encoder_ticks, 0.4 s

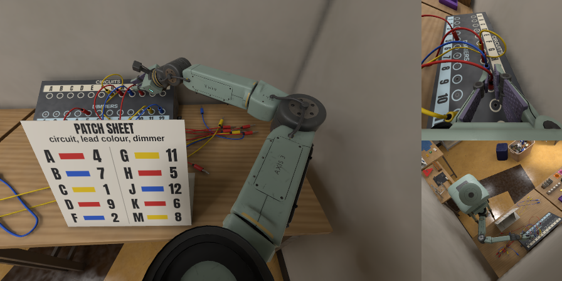R joints 41 101 -86 99 -76 27 -34, 845 271 991, 46 78 -42, 84 -24 48, 9. Torso joints 583. Base. Head -2 47. Camera 232 -4 1313, 68 -2 -73, -3 -100 0
2517,3194,1070,3171,1178,2361,1656,9,583,0,0,2048,2026,2583

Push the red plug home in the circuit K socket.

2516,3210,1069,3171,1178,2371,1677,27,583,0,0,2048,2026,2583
